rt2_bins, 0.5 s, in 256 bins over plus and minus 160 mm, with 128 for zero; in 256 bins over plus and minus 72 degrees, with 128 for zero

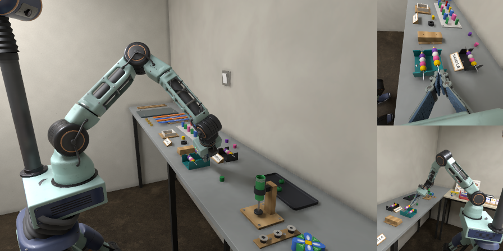R 539 -99 59, 42 56 -72, 91 -23 35, 1. Base. Camera -106 -868 516, 56 77 -30, 80 -59 -3

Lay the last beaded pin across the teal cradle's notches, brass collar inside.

0 129 128 109 129 128 127 255 128 128 128
